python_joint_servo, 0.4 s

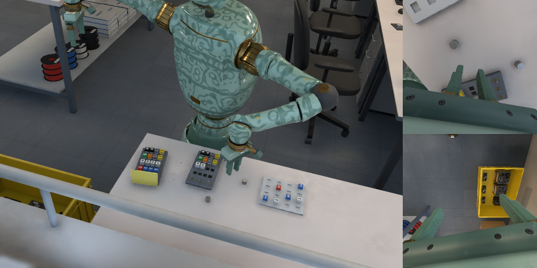R joints 145 75 -113 102 -126 134 -153, 442 -438 1054, 0 0 -100, 76 65 0, 110. L joints -28 96 19 127 104 -82 -33, 363 389 815, 0 -2 -100, 99 -14 0, 27. Torso joints 236. Base. Camera 1209 927 1817, -59 -49 -65, -68 73 7
right.servo_j([2.528, 1.312, -1.968, 1.779, -2.191, 2.339, -2.674])
right.gripper.move(0.110)
left.servo_j([-0.495, 1.667, 0.332, 2.223, 1.816, -1.436, -0.575])
left.gripper.move(0.027)
torso.move(0.236)
base.move(0.000, 0.000, 0.000)

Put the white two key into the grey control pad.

right.servo_j([2.534, 1.311, -1.968, 1.779, -2.194, 2.346, -2.678])
left.servo_j([-0.493, 1.182, 0.626, 2.037, 1.888, -1.931, -1.443])
torso.move(0.235)
